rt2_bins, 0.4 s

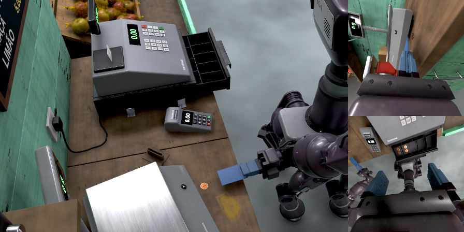R 643 -64 404, 0 -1 -100, 0 -100 1, 94. L 501 435 22, 98 17 -13, -12 -8 -99, 0. Camera 671 1053 1007, 3 -66 -75, -100 4 -8

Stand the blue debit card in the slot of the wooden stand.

0 128 128 128 128 128 128 0 157 111 173 103 173 146 254
